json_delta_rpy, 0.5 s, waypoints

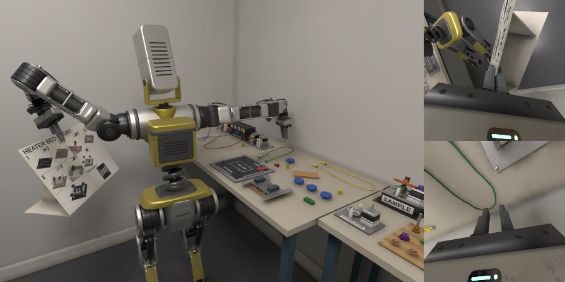R 199 -776 75, -3 -20 -98, 99 -16 0, 22. L 219 420 221, -39 -33 -86, 44 75 -49, 3. Base. Camera -1024 243 573, 87 -38 -32, -40 -92 0

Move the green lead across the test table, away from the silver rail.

{"right": {"position": {"x": 6.7, "y": 0.5, "z": -60.4}, "rotation": {"roll": -0.1, "pitch": 0.0, "yaw": -0.9}}, "left": {"position": {"x": -0.2, "y": -0.2, "z": 0.5}, "rotation": {"roll": -0.2, "pitch": 0.2, "yaw": 0.0}, "grip": 0.00}, "base": {"forward": 0.2, "left": 0.0, "turn_left": 0.0}}
